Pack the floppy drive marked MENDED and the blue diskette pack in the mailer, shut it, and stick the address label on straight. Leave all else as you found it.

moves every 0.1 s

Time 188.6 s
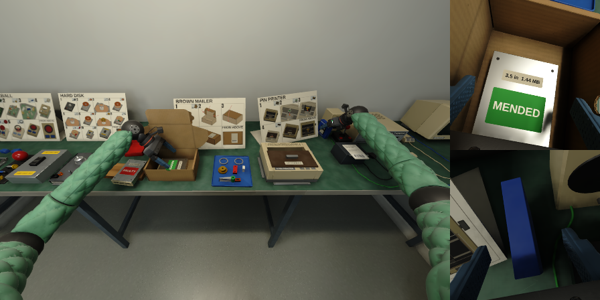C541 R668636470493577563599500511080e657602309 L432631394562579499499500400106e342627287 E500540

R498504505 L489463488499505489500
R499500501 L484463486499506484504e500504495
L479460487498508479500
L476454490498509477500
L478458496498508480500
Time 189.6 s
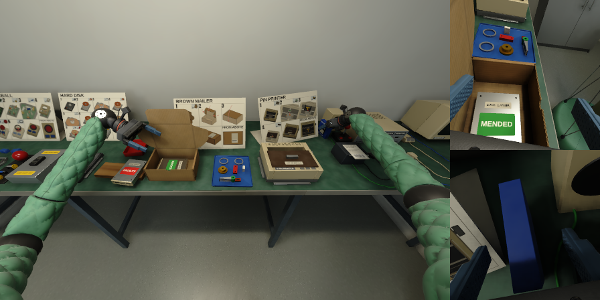C541 R668637472493576564599500511080e656602310 L420602389588545484482500402110e342628285 E500540

hold
hold
L500500499
hold
hold
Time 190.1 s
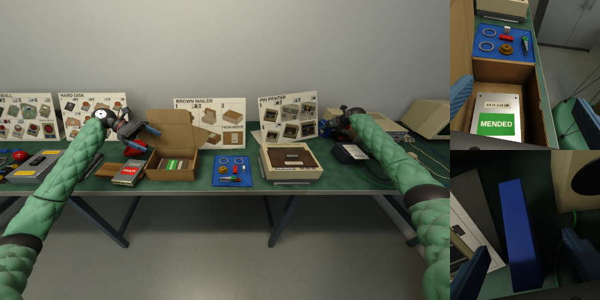C541 R668637472493576564599500511080e656602310 L420602389588545484482500402110e342628285 E500540

hold
R499497498500500500460
R499498498500500500460
R500498499500500500460
R500498499500500500460
R499497499500500500477
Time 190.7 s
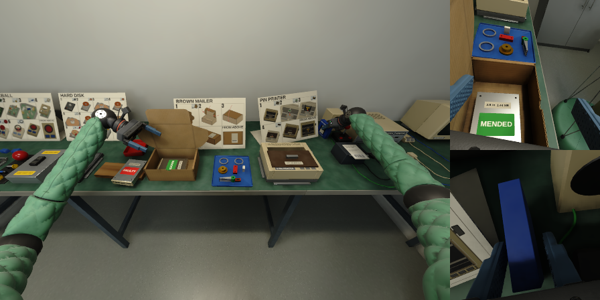C540 R668637472492577564599500511040e656602310 L420602389588545484482500402110e342628285 E500540

hold
hold
hold
R500492496
R500482491
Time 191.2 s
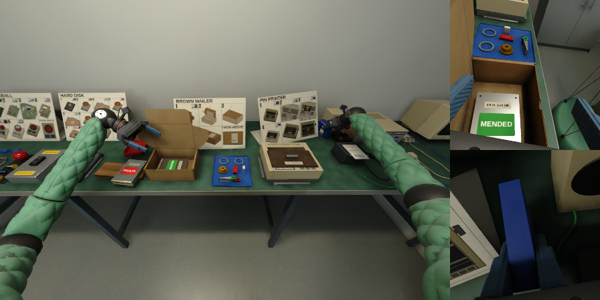C541 R668637472492577564599500512022e656602310 L420602389588545484482500402110e342628285 E500540

R499470483
R494462474498501501500
R489458466497502501500 L499498498
R483457461496502502500
R480458458495502503500e518486481 L499499499
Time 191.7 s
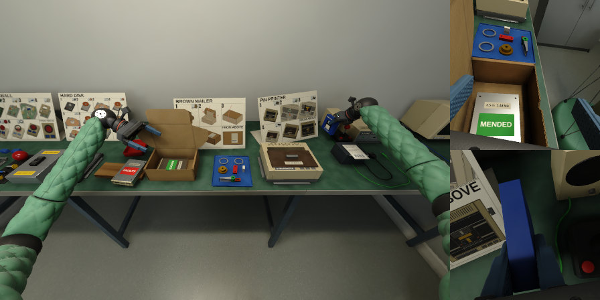C540 R664619458493579561600502509022e667597299 L420602389588545484482500402110e342628285 E500540

R477460458494502503500e516485483
R474461458495502503500
R470463459495502503500
R467463458495503503500
R464465459495503504500
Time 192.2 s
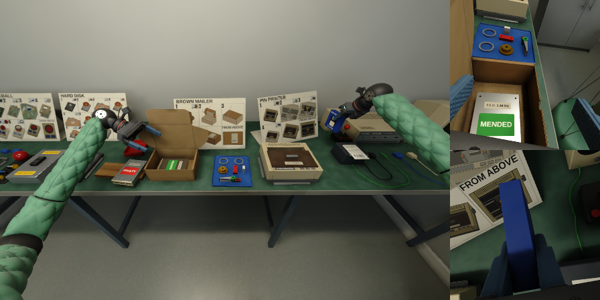C540 R650600437492584554600507504022e676590287 L420602389588545484482500402110e342628286 E500540

R460467460495503504500
R458471463495503504500
R453474465495503504500
R451477467496503504500
R451481471497503504500
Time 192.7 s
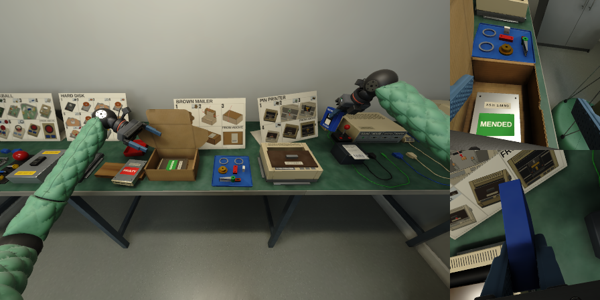C540 R628587418490587548599513497022e679586284 L420603389588545484482500402110e342628286 E500540

R454485475497503504500e494502512
R456488479498503503500
R457491481498503503500
R452493481498503504500
R446495481498503505500
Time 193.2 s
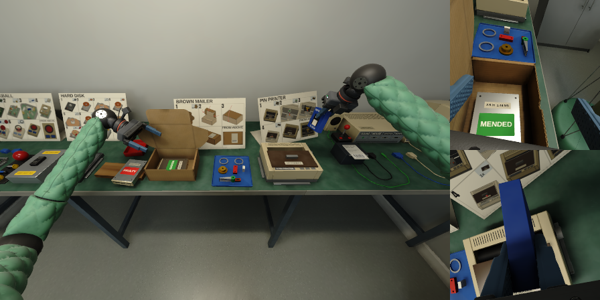C540 R605582408487588545598519491022e677587289 L420603390588545484482500402110e342628286 E500540

R442497482498503505500
R439499483499503505500
R439501485499503504500
R439503486500503505500
R440505488500503505500
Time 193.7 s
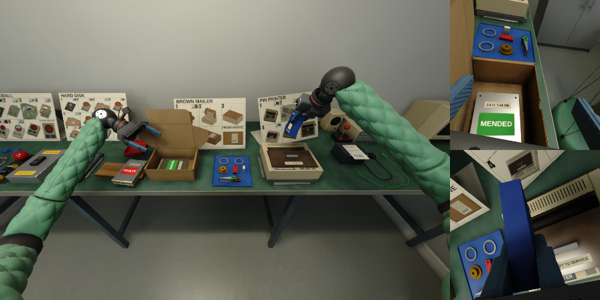C540 R574583400482588544595527484022e666596302 L420603389588545484482500402110e343628286 E500540

R440507489500503505500
R440508491501503506500
R440509492501503506500
R440511493501503506500
R441511494502503506500e462521525
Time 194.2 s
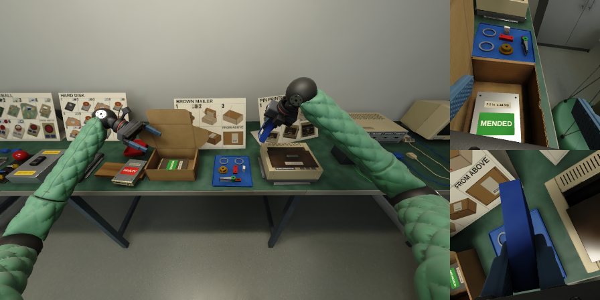C540 R542588395477586546591536479022e648606317 L420603389588545484482500402110e343628286 E500540

R441512494503503507500
R442512495503503507500
R442513496503502507500
R443513497503502507500
R441514496504503508500
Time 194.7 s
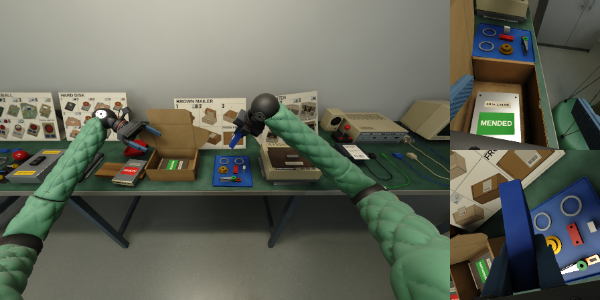C540 R511596394469580551585548477022e627618327 L420603389588545484482500402110e343628286 E500540

R441514496504503509500e456525510
R442514496505503510500e457525506
R442513497505502510500e456526503
R442512496506502511500e456527499
R440513495507503512500e454528496
